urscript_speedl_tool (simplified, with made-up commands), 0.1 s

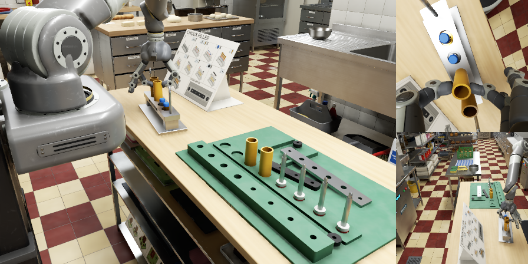R -156 410 1251, -1 100 1, -100 -1 2, 27, tips 0 -28 157, 30 96 176, 0 23 160, -30 95 176. Base. Camera 1375, 0 44 90, 100 0 0

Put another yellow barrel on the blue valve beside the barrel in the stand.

speedl(in_tool([-0.001, 0.000, -0.006, 0.00, 0.00, 0.00]), a=5)
rq_move(205)
set_thumb([0.000, -0.017, 0.006])
set_index([0.000, 0.000, 0.000])
set_middle([0.000, 0.019, 0.002])
set_ring([0.000, 0.000, 0.000])
set_base([0.000, 0.000, 0.00])
